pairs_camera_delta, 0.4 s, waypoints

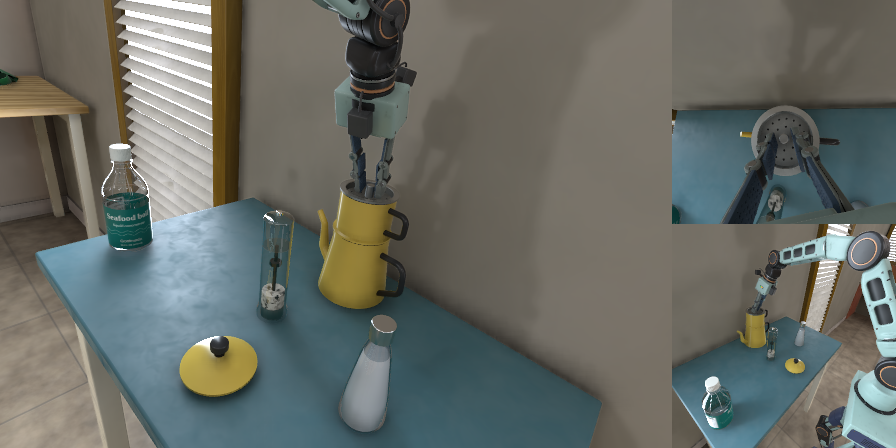R 61 -74 675, 5 67 74, 88 32 -35, 26. Base. Camera 468, 14 -88 -45

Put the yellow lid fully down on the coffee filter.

position x=+2 y=-31 z=-32 rotation rx=-0.3 ry=-0.8 rz=-0.2
